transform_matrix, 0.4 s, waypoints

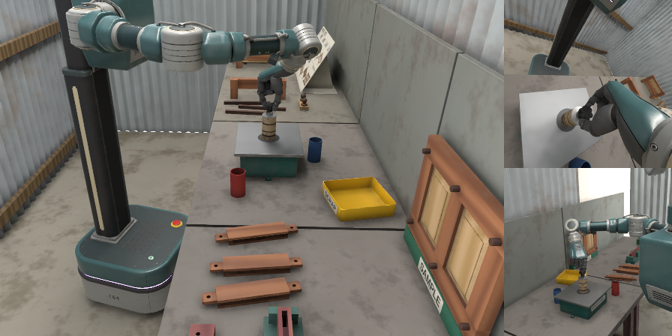R 545 -35 194, 1 1 -100, -89 46 0, 13, tips 15 28 125, 15 66 126, 6 45 63, -10 43 56, -22 42 51. Base. Camera 826 -1179 634, -24 84 -48, 96 29 1
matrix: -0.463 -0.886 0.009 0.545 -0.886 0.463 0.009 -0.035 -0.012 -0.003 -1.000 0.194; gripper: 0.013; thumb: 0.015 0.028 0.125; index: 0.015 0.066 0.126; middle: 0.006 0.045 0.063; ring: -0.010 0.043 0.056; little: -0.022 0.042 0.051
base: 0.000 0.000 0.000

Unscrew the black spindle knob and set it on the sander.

matrix: 0.307 -0.952 0.005 0.545 -0.952 -0.307 0.002 -0.035 0.000 -0.005 -1.000 0.198; gripper: 0.000; thumb: 0.017 0.048 0.118; index: 0.018 0.047 0.119; ring: -0.010 0.044 0.056; little: -0.022 0.041 0.051
